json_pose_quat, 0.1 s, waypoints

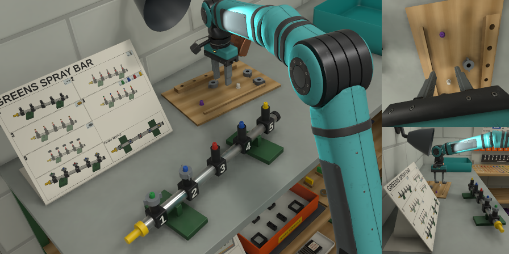R 864 -144 75, -1 1 -100, 99 16 -1, 45. Base. Camera -133 447 782, 72 -33 -61, -49 -87 -10
{"arm": {"position": [0.864, -0.144, 0.075], "rotation": [0.004, -0.649, -0.760, 0.000], "gripper": 0.045}, "base": [0.000, 0.000, 0.000]}

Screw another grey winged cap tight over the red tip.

{"arm": {"position": [0.914, -0.148, 0.061], "rotation": [0.000, -0.644, -0.765, 0.000]}}
